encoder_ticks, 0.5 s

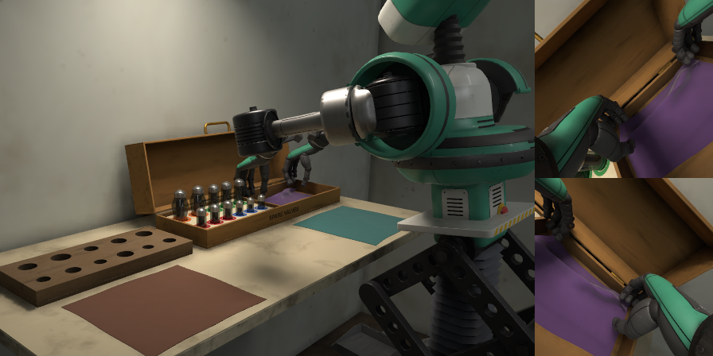R joints -63 139 43 84 85 -25 39, 636 -228 837, 0 2 -100, 97 23 0, 35, tips 15 22 124, 21 71 125, 4 73 126, -13 72 121, -28 74 109. L joints 84 17 -88 76 46 -61 63, 623 -26 837, 0 -5 -100, -99 13 -1, 36, tips 15 -22 124, 21 -71 125, 3 -74 126, -13 -72 122, -28 -74 110. Torso joints 223. Base. Camera -423 1066 1209, 66 -72 -21, -73 -68 2
1333,3631,2540,3008,3013,1763,2491,35,15,22,124,21,71,125,4,73,126,-13,72,121,-28,74,109,3005,2241,1044,2915,2571,1350,2762,36,15,-22,124,21,-71,125,3,-74,126,-13,-72,122,-28,-74,110,223,0,0,2048

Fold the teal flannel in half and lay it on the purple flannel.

1398,3595,2541,3067,3029,1718,2479,34,15,22,124,21,71,125,4,72,126,-12,72,121,-28,74,109,3047,2263,1053,2971,2604,1304,2769,34,15,-22,124,21,-72,125,4,-72,125,-13,-72,122,-28,-74,110,224,0,0,2048
